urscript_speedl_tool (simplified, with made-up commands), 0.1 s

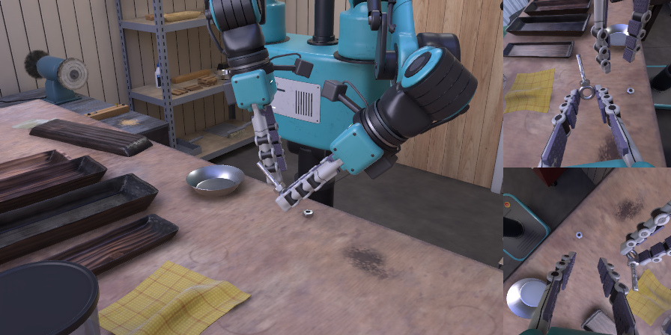R 28 341 766, 21 97 -11, -19 -7 -98, 44. L 53 343 671, -63 71 33, 47 0 88, 30. Camera 443, -1 41 91, 100 3 0

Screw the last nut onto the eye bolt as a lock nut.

right: speedl(in_tool([0.097, -0.004, 0.100, 0.23, -0.38, -0.61]), a=5)
right: rq_move(158)
left: speedl(in_tool([0.000, 0.000, 0.000, 0.00, 0.00, 0.00]), a=5)
left: rq_move(210)
